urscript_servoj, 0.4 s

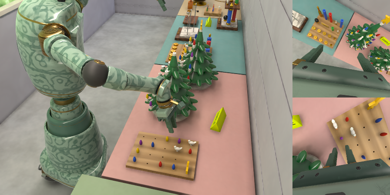R joints 100 56 -118 86 92 -64 86, 567 -422 87, 26 -15 -95, -51 -86 -1, 26. L joints 133 50 -108 95 118 -87 67, 599 278 404, 50 -4 -87, -6 -100 1, 110. Torso joints 289. Base. Camera 399 -1304 901, 5 81 -59, 100 -6 -1
servoj([1.7499, 0.9842, -2.0621, 1.4934, 1.6030, -1.1169, 1.5030]) # right
rq_move(194) # right
servoj([2.3199, 0.8699, -1.8867, 1.6656, 2.0564, -1.5146, 1.1723]) # left
rq_move(0) # left
set_torso([0.289])
set_base([0.000, 0.000, 0.0000])

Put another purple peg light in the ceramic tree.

servoj([1.6607, 0.9216, -2.0235, 1.2906, 1.6501, -1.0167, 1.2860]) # right
